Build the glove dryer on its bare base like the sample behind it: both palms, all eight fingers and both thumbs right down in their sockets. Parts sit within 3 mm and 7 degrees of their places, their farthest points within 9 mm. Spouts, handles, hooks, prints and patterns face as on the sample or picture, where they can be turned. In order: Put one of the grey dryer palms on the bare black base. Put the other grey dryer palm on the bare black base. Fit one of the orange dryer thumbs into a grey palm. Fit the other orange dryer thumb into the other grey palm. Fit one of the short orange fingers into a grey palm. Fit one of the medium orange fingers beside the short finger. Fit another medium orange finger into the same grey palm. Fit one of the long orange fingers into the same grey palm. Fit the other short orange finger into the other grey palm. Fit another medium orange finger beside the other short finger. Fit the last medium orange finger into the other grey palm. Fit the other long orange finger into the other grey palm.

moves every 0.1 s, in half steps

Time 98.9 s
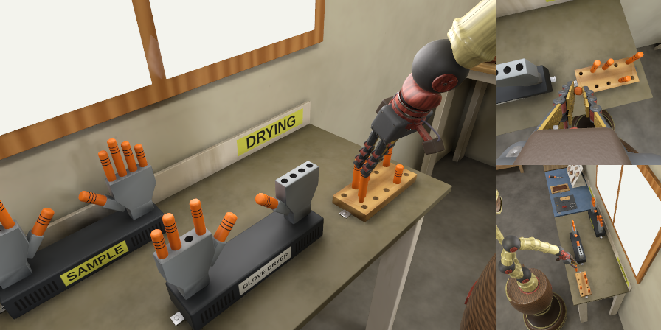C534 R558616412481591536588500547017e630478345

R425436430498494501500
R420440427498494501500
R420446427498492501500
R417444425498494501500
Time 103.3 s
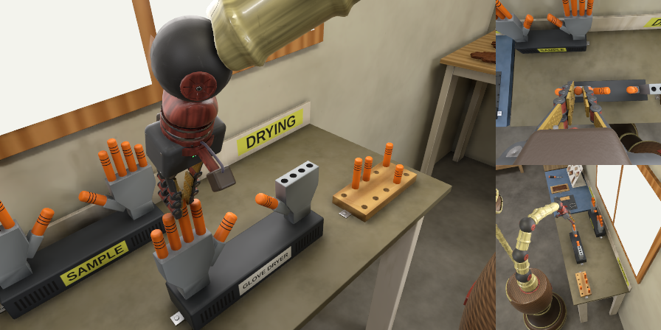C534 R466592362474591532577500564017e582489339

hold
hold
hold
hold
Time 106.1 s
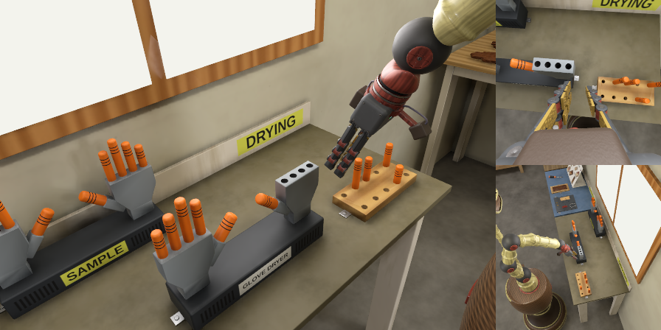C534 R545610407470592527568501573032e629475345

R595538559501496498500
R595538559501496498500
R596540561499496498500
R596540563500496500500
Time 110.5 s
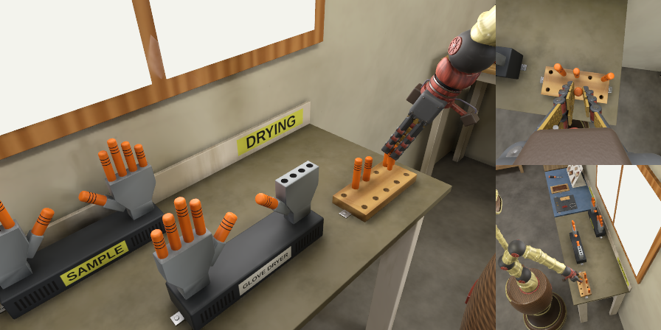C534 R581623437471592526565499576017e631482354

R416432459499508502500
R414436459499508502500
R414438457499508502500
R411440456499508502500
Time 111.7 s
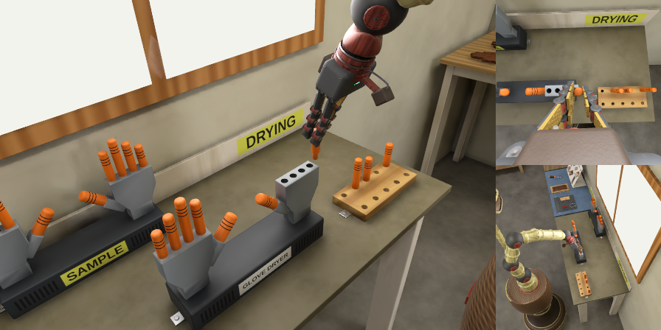C534 R529595413476592530577499564017e623475347

R486504494
R499500498
hold
hold
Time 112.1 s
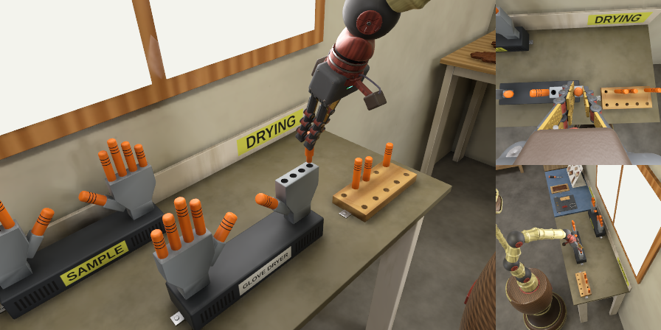C534 R527596412475592530577500564017e622476348

hold
hold
hold
R504496501
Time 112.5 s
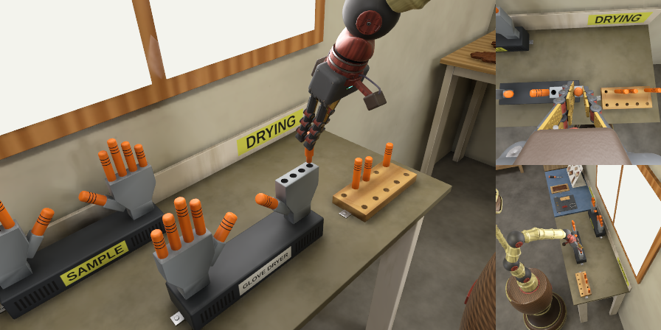C534 R526596412475592530577500564017e621476348

hold
hold
R504496501
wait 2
R504506501
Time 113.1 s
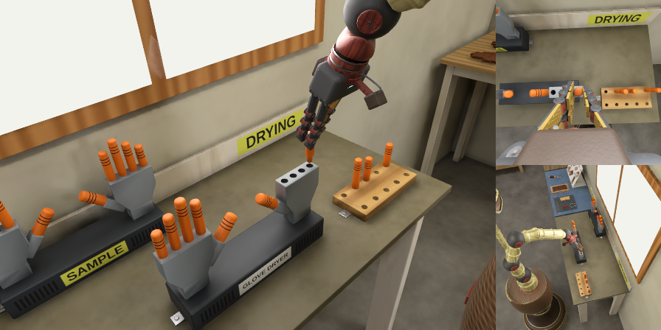C534 R527596412475592530577500564017e622476348

R504514501
R506520498
R504520499
R504520499
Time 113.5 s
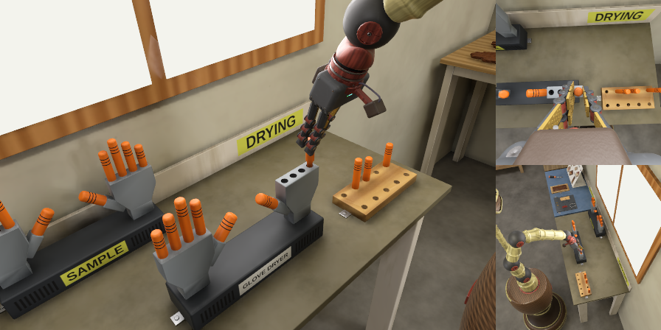C534 R527600412475592530577500564017e620476349

R504522499
R504526499
R504528499
R504522499
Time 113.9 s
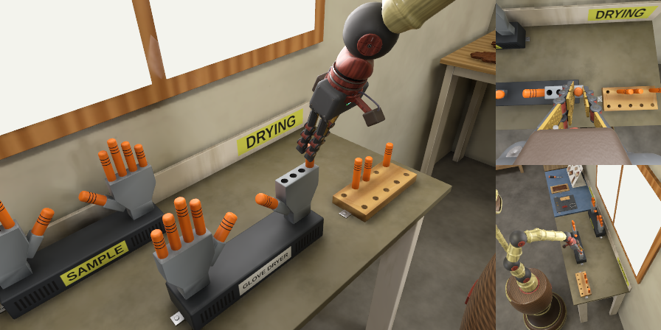C534 R527603412475592530577500564017e618477350

R504514499
R504508499
R504502499
R504500499
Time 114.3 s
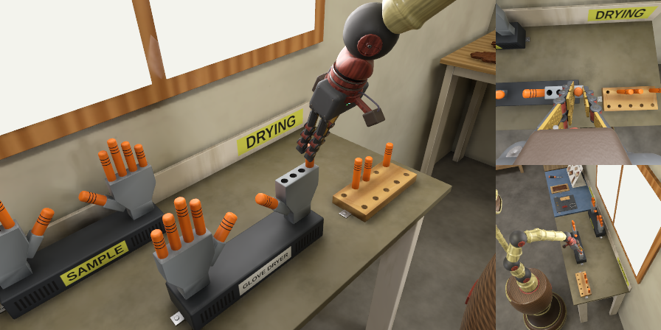C534 R527603412475592530577500564017e618477350

hold
hold
R504496499
hold
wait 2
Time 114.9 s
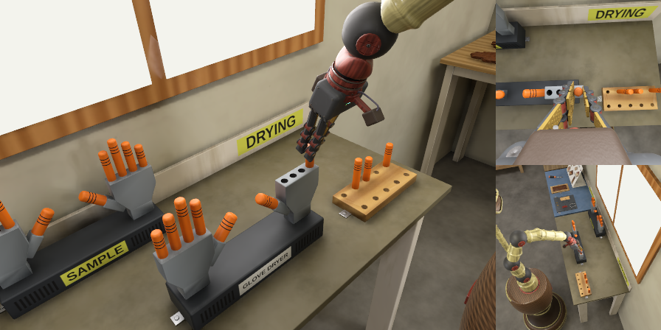C534 R527603412475592530577500564017e618477350

R504496499500500500515
hold
hold
hold
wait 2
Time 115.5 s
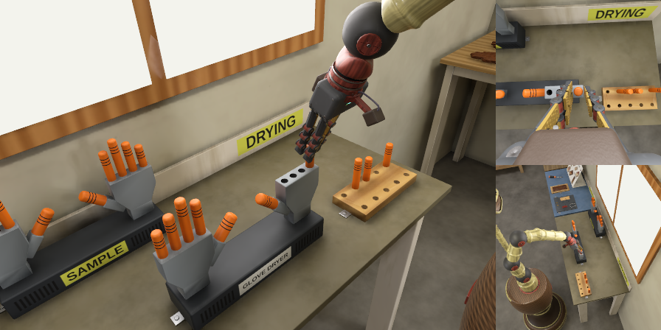C534 R527603412475592530577500564029e618477350

hold
hold
R506492498
R509482493
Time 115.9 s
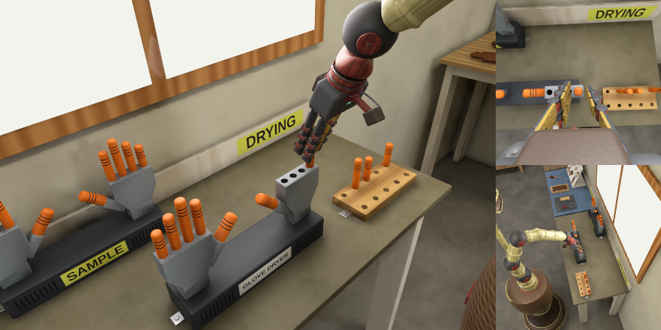C534 R527603412476592530577500564032e618477350

R516466491
R531448491
R551444505
R574464527
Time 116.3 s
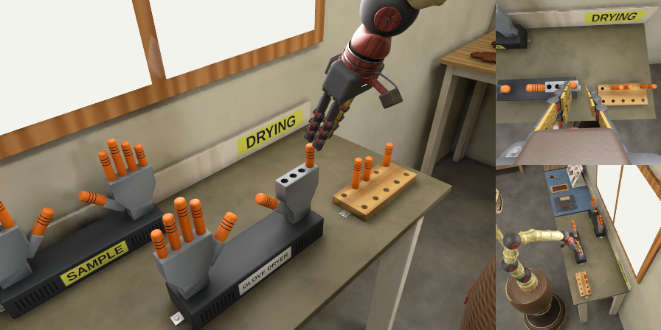C534 R534594411475592530577500564032e627475345

R591492552500500500500
R593516568
R591530573
R587540574
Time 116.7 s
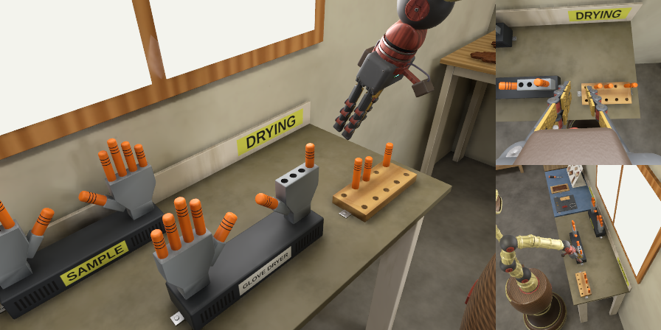C534 R552598424474592530577501564032e632474344

R585544574
R585550574
R585554574
R580556573
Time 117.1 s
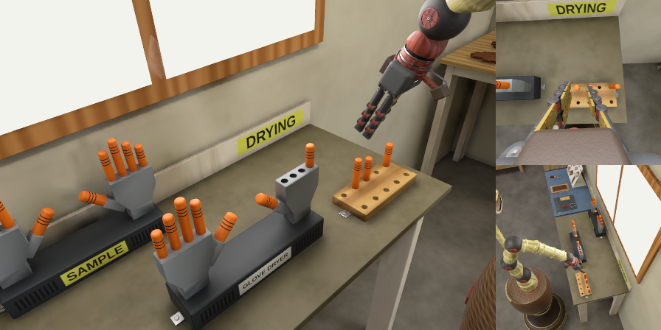C534 R568608439474592529577501564032e630476350

R578558574
R576562572
R575566570
R572570567
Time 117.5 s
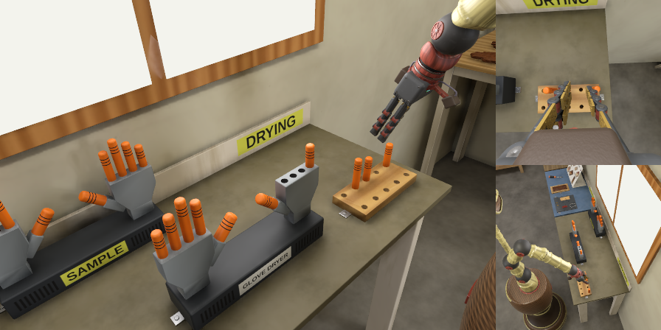C534 R583621453474592529577501564032e628481363

R562572560
R545572542
R527564524
R513550509
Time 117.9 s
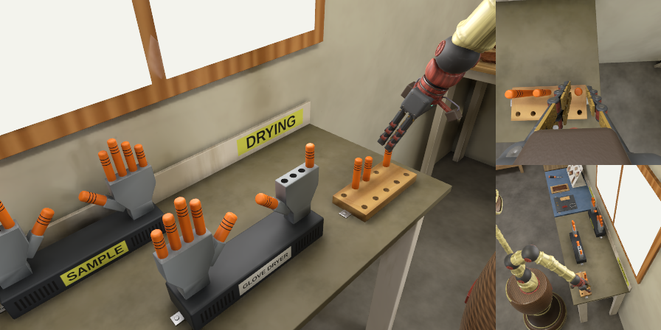C534 R591634462475592530577501564032e627489376

R502534501
R499516496502500499500
hold
hold
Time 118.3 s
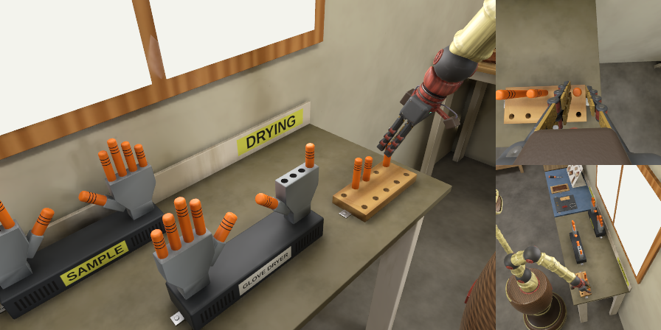C534 R591638461475592530577500564032e627492378

R501498498
hold
hold
hold
R499498496
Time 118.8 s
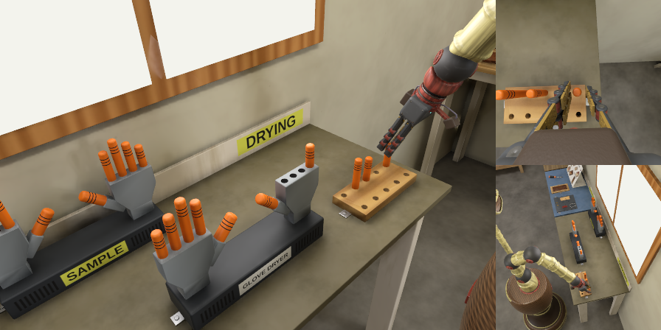C534 R591638462475592530577500564032e627492378

hold
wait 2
R501496498500500500478
hold
hold
